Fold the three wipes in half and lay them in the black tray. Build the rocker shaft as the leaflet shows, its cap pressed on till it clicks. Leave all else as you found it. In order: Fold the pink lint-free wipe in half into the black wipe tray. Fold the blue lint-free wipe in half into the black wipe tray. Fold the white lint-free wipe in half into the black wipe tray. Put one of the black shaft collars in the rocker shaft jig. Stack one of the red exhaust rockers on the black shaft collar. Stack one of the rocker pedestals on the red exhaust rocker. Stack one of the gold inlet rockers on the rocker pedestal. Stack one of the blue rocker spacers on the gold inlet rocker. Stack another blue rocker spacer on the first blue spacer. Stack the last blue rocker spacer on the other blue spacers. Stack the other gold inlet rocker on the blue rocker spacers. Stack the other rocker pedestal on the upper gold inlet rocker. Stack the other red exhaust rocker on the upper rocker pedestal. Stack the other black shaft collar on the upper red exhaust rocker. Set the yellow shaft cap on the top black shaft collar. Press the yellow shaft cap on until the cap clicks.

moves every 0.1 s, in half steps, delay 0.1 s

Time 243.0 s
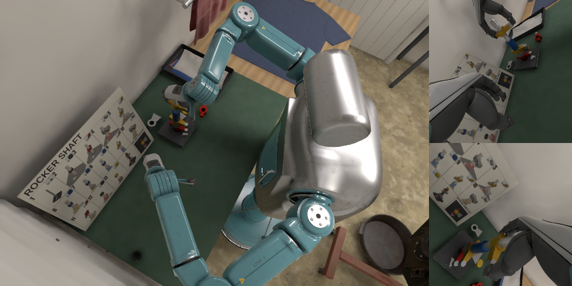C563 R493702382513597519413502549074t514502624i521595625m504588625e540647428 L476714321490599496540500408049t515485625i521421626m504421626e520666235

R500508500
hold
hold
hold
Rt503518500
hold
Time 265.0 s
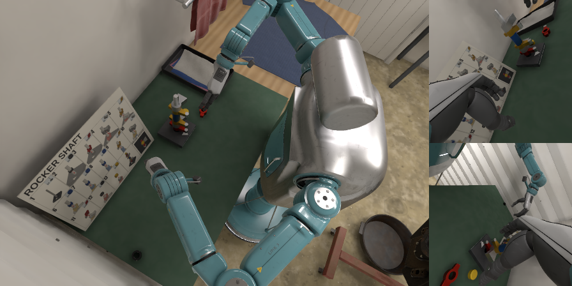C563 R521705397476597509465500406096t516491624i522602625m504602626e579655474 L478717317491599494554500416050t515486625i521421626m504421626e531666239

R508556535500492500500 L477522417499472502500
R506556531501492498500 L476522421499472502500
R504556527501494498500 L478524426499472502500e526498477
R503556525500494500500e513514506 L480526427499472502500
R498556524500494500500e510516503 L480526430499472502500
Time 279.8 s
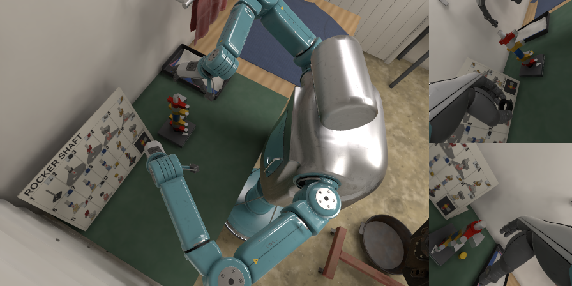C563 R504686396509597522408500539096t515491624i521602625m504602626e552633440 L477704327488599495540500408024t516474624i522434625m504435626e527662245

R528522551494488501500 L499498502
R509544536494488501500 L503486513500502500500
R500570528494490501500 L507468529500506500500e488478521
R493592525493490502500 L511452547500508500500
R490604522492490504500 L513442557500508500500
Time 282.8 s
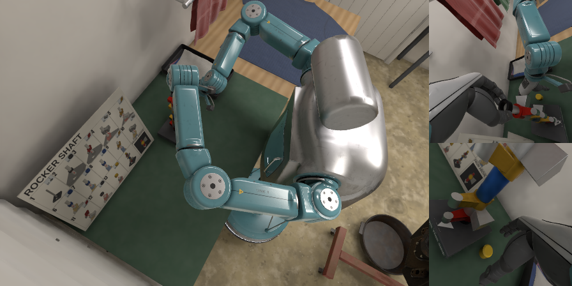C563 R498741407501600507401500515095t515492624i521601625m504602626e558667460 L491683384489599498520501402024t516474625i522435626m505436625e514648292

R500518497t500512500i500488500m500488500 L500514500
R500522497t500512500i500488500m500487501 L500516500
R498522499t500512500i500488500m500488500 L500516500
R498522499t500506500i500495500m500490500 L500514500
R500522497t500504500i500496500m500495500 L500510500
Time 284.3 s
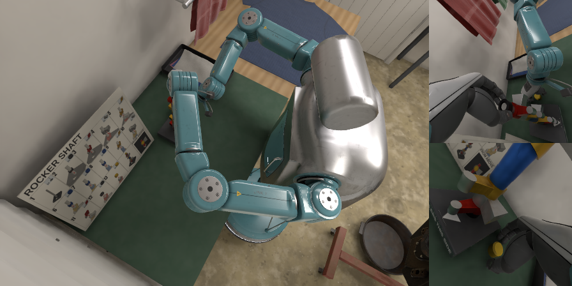C563 R498750407501600507401500515049t515515624i521579625m504579625e557673458 L491689384489599499520502402024t516474625i522435626m505436625e514651291

L500512500
L500510500
L500506500
hold
hold
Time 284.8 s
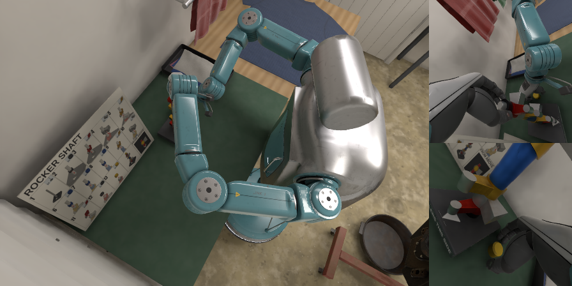C563 R498750407501600507401500515049t515515624i521579625m504579625e557673458 L491692384489599499520502402024t516474625i522435626m505436625e513653290

Rt500503500i500497500m500497500 L500500500t501487497i499509497m500505498
Rt500505500i500495500m500495500 Lt500496499i500503499m500502499
Rt500505500i500495500m500495500 Lt500501500i500499500m500499500
Rt500505500i500495500m500495500 L500500500t500501500i500499500
Rt500504500i500495500m500495500 Lt500501500i500498500m500498500
Rt500504500i500495500m500495500 Lt500502500i500498500m500497500
Rt500504500i500494500m500495500 Lt500505500i500493500m500493500
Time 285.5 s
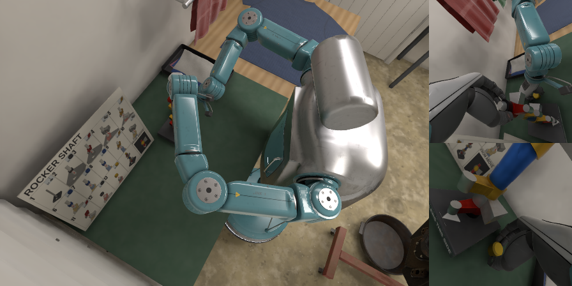C563 R498750407501600507401500515035t515521624i521571626m504571625e557673458 L491692384489599499520502402029t516477625i522433626m505434625e513653290

Rt500504500i500494500m500495500 Lt500509500i500489500m500489500
Rt500505500i500494500m500495500 Lm500490500
Rt500500499i500499500m500495500 Lt499504500i499495500
Rm500495500
Rt501509498i499494498m500498499
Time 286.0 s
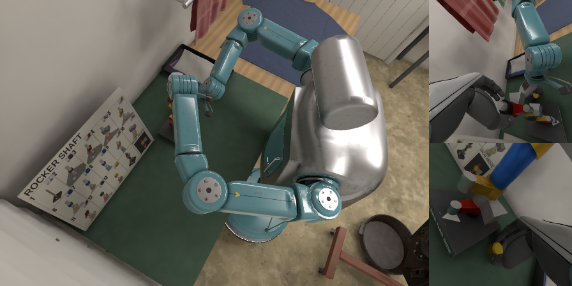C563 R498750407501600507401500515026t515524625i521565626m504564626e557673458 L491692384489599499520502402049t516485625i522422626m505422625e513653290

Rt502522495i499486496m500496498
Rt503531490i499481493m500493496
Ri499480493m501491496
Rt503529490
Ri499479492
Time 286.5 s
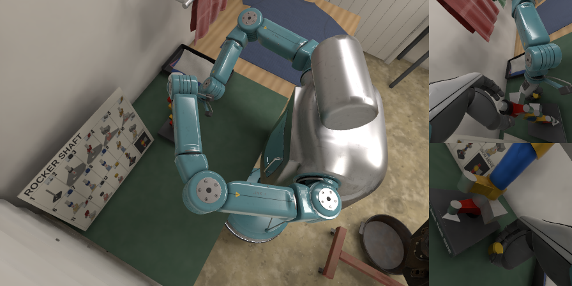C563 R498750407501600507401500515022t515527624i521564626m504563625e557673458 L491692384489599499520502402050t515486625i521421626m505421625e513653290

Rt503530489m500490496
Ri499479492
Rt504531488
R500496500t505532488i498478492 L500492500
R500488500 L500478500499500502500
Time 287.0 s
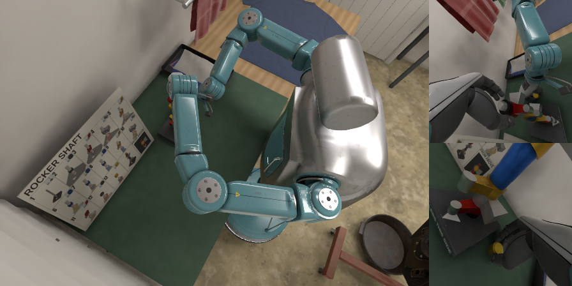C563 R498750407501600507401500515021t514527624i523564625m504563625e557673458 L491692384489599499520502402050t515486625i521421626m505421625e513653290

R502476501 L502464501e506472502
R503464503t505529489i496480492 L502458501497498503500
R505452507500496500500t504523493i496484494m501493497e510466513 L498464490496498505500
R508442512500492500500e518458519 L495476475497496503500
R514430514500488500500e528458525 L486488447500494500500
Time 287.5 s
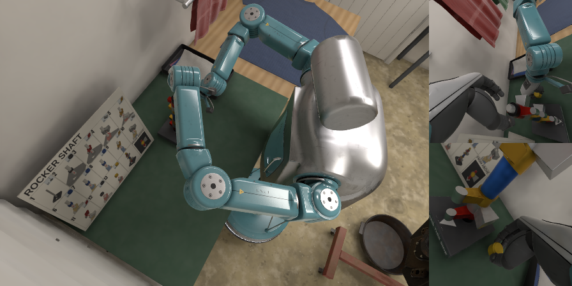C563 R498742407501600507401500514022t514527624i521564626m504563625e558669460 L491684383487599498520500402050t515486625i521421626m505421625e515647291

R521420515500486500500e537454530 L477492417500494500500
R526412513500484500500t503525492i499483494 L473496400500494500500
R525412507501484498500 L474498396500492500500
R521410499501482498500t504529490i499480493m500492497 L476500403498492499500
R519408492500480500500t504531488i499478491m500490496 L478500413498494499500
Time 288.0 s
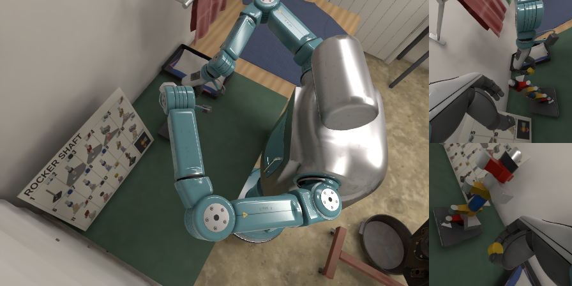C563 R504721411500600507400500501022t515526624i521564626m504563625e567657468 L485681363486599497526501403050t515486625i521421626m505421625e516648273

R517406488498478499500t504532488 L483502419500496500500
R517406483498476499500i499477491e521452499 L485504421500494500500
R512412479500476500500 L485504423498494499500e523502446
R508422478500478500500 L487502430498496499500
R499434476501478498500 L491502444500496500500
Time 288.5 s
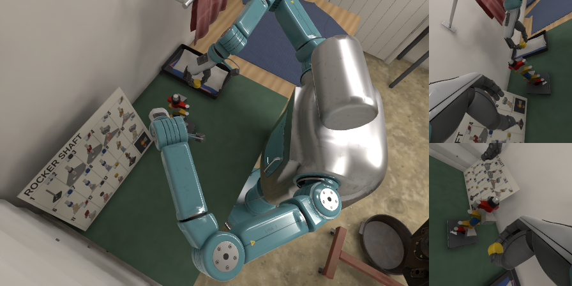C563 R508697407498600507402499481022t515527624i519564626m503562625e574646470 L481682341487599496531500405050t515486625i521421626m505421625e521651256

R488446470501478498500 L494504459500496500500
R476456460500478500500 L495504475
R462464451500476500500 L496502489
R455472448500478500500
R455484451500480500500
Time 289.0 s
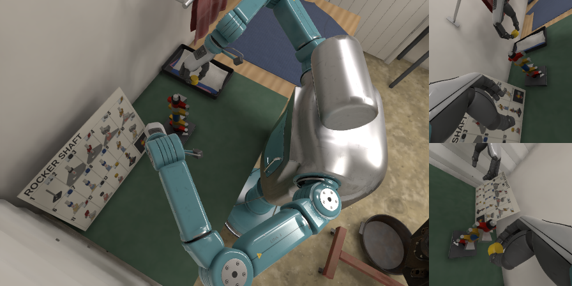C563 R504683398497600507408500461022t515527624i519564626m503562625e569640464 L479683331487599496533500406050t515486625i521421626m505421625e525653249

R460492457499484502500e463492463
R466500462499490502500
R470502470499494502500
R475508474500496500500t503532487
R478508480500496500500
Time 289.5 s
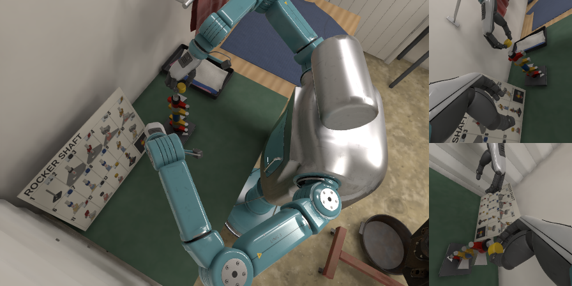C563 R494681387496600506414500449022t515527624i519564626m503562625e560639455 L479683331487599496533500406050t515486625i521421626m505421625e525653249

R483508486
R491506492
hold
R500502500
hold
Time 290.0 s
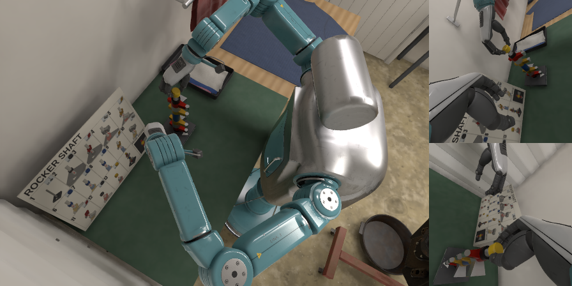C563 R490683383496600506415500448022t515527624i519564626m503562625e556640451 L479683331487599496533500406050t515486625i521421626m505421625e525653249

hold
Rt502532488i501477491
hold
hold
R500502500496498499500
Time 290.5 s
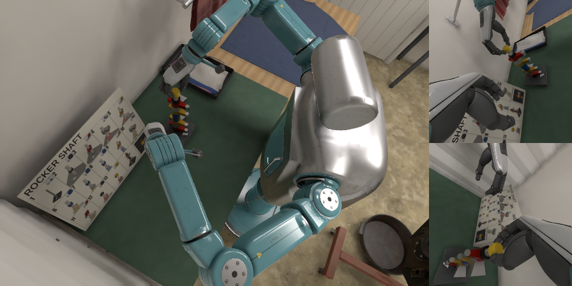C563 R490683383496600506415500448021t513527624i522563626m503563625e556640452 L479683331487599496533500406050t515486625i521421626m505421625e525653249

R500506500491498498500
R500508500
R500510500
R500510500t507531488
R500512500
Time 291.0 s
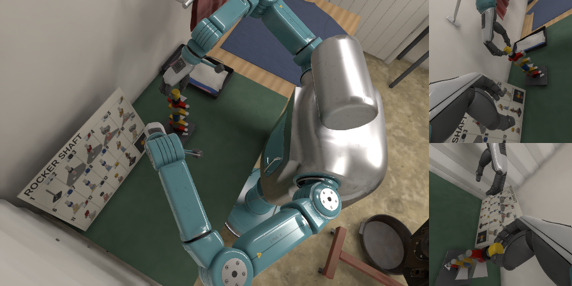C563 R490685383497600503415499447021t512527624i523563626m503563625e556642453 L479683331487599496533500406050t515486625i521421626m505421625e525653249

R500510500
R500510500
R500510500
R500510500
R500508500
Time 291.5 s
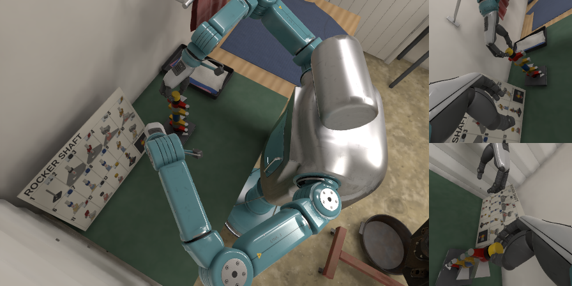C563 R490687383497600502415499447021t513527624i523563626m503563625e556643453 L479683331487599496533500406050t515486625i521421626m505421625e525653249

R500508500
hold
R500508500t507532488
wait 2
R500510500
R500514500
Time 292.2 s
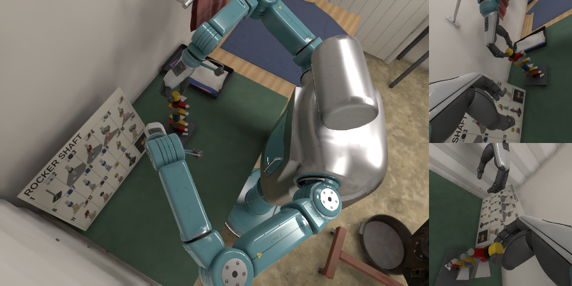C563 R490688383496600502415498447021t513527624i523563626m503563625e556643453 L479683331487599496533500406050t515486625i521421626m505421625e525653249

R500516500
R500518500
R500520500
Rt508532488
R500520500500500497500
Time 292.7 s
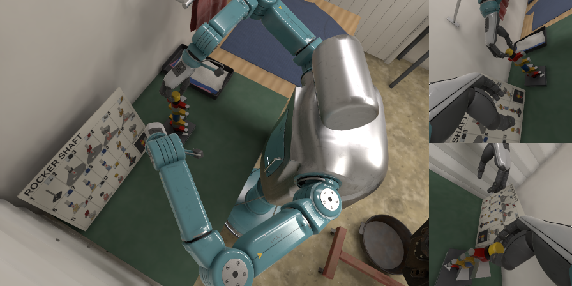C563 R490688383496600502415498447021t514527624i523563625m503563625e556644453 L479683331487599496533500406050t515486625i521421626m505421625e525653249

hold
hold
Rt501531488
hold
hold
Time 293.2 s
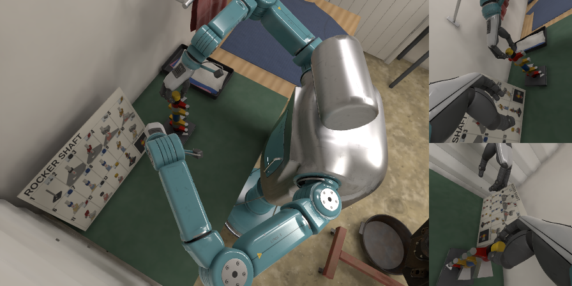C563 R490690383497600502415499447020t519528624i523562625m503562625e556645454 L479683331487599496533500406050t515486625i521421626m505421625e525653249

R499502502t500516495i498489496m501495498
R499500502t501500500i500499500m500499500
Rt500499500i500501500m500501500
Rt500499500i500501500m500502500
Rt500499500i500502500m500502500
R500500500t500498500i500502500m500503500
R500494500t498493500i500509500m500509500
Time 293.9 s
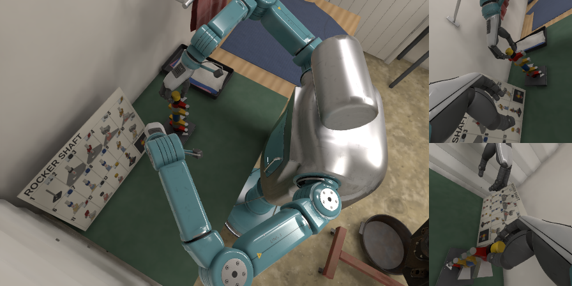C563 R490690383497600502415499447026t520525625i523565626m503565625e556645454 L479683331487599496533500406050t515486625i521421626m505421625e525653249

R500486500t497492500i499511500m501510500
R500480500t497495500i499508500m501507500
R500478500t497499500i499503500
R503474500503500500500
R504474501507500498500e503474490
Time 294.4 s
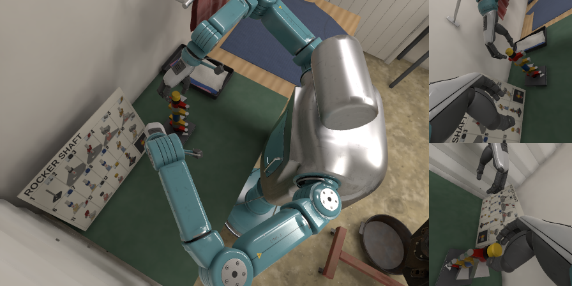C563 R490686383497600502415499447042t516518625i522575626m504575625e556643453 L479683331487599496533500406050t515486625i521421626m505421625e525653249

R503480503504500495500
R500486503499500494500
R499494502497500495500 L500500500
hold
hold
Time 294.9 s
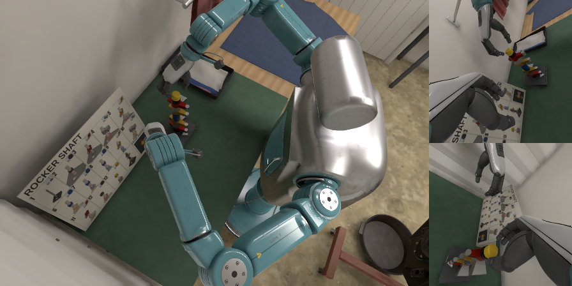C563 R491682384501600503415503447042t515518625i522575626m504575625e556640452 L479683331487599496533500406050t515486625i521421626m505421625e525653249

hold
Rt500506500i500494500m500495500
hold
Rt500506500i500494500m500495500
Rt500505500i500494500m500495500
Rt500505500i500494500m500495500
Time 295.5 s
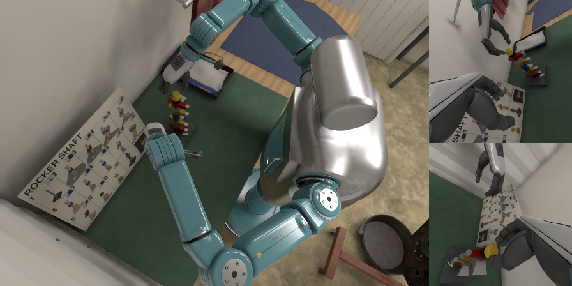C563 R491682384501600503415503447031t515524625i521570626m504570625e556640452 L479683331487599496533500406050t515486625i521421626m505421625e525653249

Rt500505500i500494500m500495500
Rt500505500i500494500m500495500
Rt500505500i500494500m500495500
Rt500505500i500493500m500495500
Rt500505500i500493500m500495500
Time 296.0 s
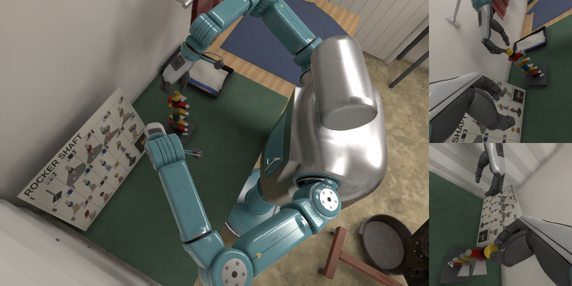C563 R491682384501600503415503447015t516531625i522560626m504562625e556640452 L479683331487599496533500406050t515486625i521421626m505421625e525653249

Rt499505499i500493499m500495500
Rt499505500i500494499m500495500
Rt500505500m500495500
Rt500504500m500495500
Rt500501500m500499500
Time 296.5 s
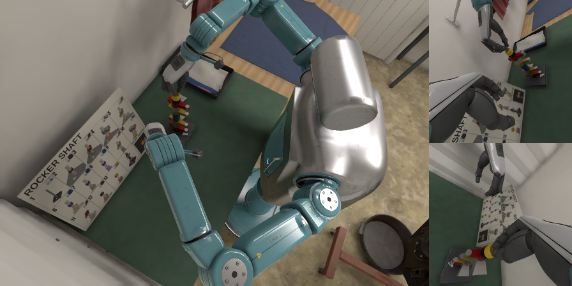C563 R491682384501600503415503447000t515539625i522551625m504554625e556640452 L479683331487599496533500406050t515486625i521421626m505421625e525653249

Rt501510497i499494498m500497499
Rt502520492i498487495m501494497
Rt503523490i498485493m501493496
Rt502513495i499490496m500497498
Rt502504498i500496498m499500500
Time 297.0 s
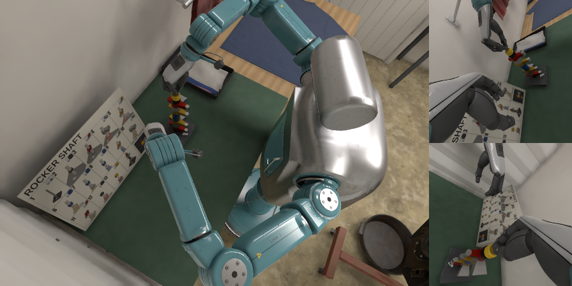C563 R491682384501600503415503447000t513544623i520550625m505550624e556640452 L479683331487599496533500406050t515486625i521421626m505421625e525653249

R498504499t502500499i501498499m500501500
R498508499
R500512500t501501499m500501500
R500512500i500498500m500500501
R500512500
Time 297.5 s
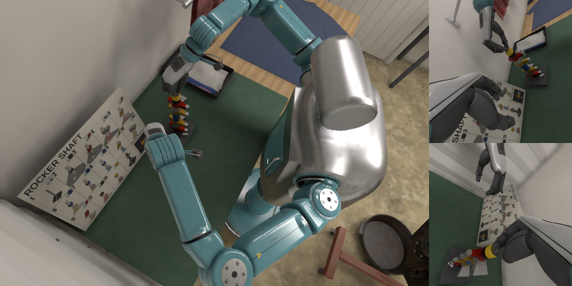C563 R491683384501600503415502447000t514541623i521550625m504551624e556641452 L479683331487599496533500406050t515486625i521421626m505421625e525653249

R500516500
R500518500
R502520501t502508498i500497498m500499499
R502524501t503520492i499489494m500495497
R500526503t505531485i498482490m501492495
